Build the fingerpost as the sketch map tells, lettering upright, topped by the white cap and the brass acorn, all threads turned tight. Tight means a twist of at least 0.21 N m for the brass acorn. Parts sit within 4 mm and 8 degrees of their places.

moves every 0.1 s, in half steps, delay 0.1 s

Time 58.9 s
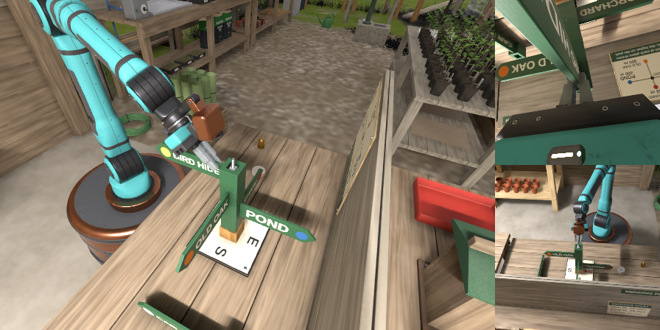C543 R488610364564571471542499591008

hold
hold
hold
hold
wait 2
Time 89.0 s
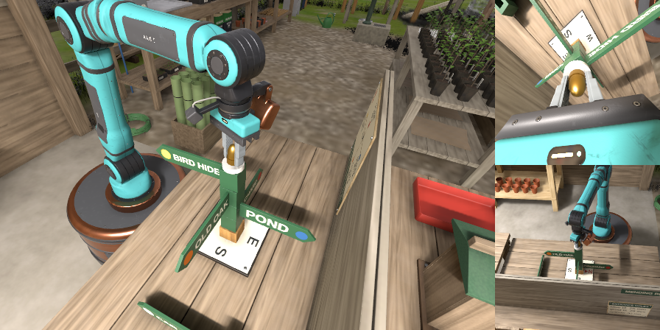C543 R498599360500600500441500581029

R497498501500642500500
R497498501500642500500
R498498502500644500500
R498498502500644500500
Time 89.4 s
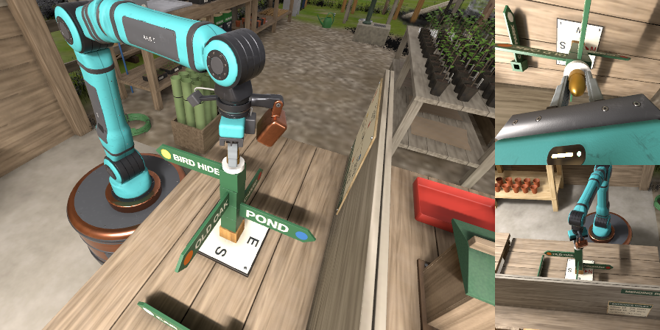C543 R498599360500600500515500599029

R497498503500644500500
R497498504500644500500
R498498504500644500500
R497498503500642500500
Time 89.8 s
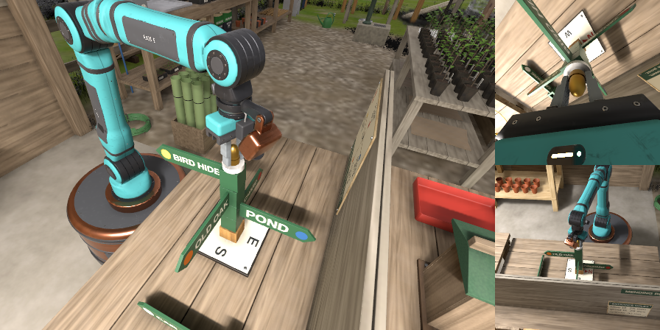C543 R498599360500600500581500559029

R498498503500642500500
R499498504500642500500
R497498504500644500500
R498498504500644500500
